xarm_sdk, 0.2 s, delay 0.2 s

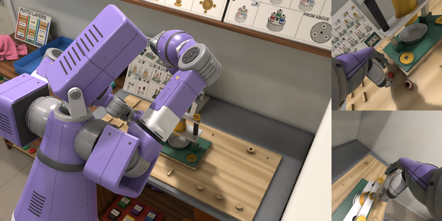R 490 -132 306, -3 -1 -100, 4 -100 1, 72, tips 15 3 125, 24 85 126, 7 94 126, -10 43 55. L 448 57 50, 0 -1 -100, -96 28 0, 45, tips 15 -17 124, 24 -76 125, 6 -77 125, -10 -40 66. Base. Camera -414 -585 1100, 65 39 -65, 52 -85 1
right.set_servo_cartesian([490.1, -131.9, 306.3, 179.6, 1.6, 2.3])
right.set_gripper_position(636)
right.move_thumb(15.1, 2.9, 124.8)
right.move_index(23.8, 85.0, 125.9)
right.move_middle(6.6, 94.4, 126.1)
right.move_ring(-10.0, 42.8, 55.5)
left.set_servo_cartesian([447.6, 57.4, 49.6, -179.9, -0.3, -106.3])
left.set_gripper_position(394)
left.move_thumb(15.3, -16.8, 124.3)
left.move_index(23.9, -75.8, 125.1)
left.move_middle(6.5, -76.8, 125.5)
left.move_ring(-9.8, -40.1, 66.3)
base.move(0.0, 0.0, 0.0)

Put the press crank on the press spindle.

right.set_servo_cartesian([487.6, -128.8, 304.5, 179.6, 1.8, 2.1])
right.set_gripper_position(502)
right.move_thumb(15.9, 20.2, 124.8)
right.move_index(23.1, 84.5, 125.9)
right.move_middle(6.4, 81.6, 125.9)
right.move_ring(-10.0, 42.8, 55.4)
left.set_servo_cartesian([447.6, 57.3, 49.3, -180.0, -0.3, -106.3])
left.move_thumb(16.1, -16.2, 124.4)
left.move_index(23.6, -75.4, 125.1)
left.move_ring(-9.8, -39.8, 66.2)
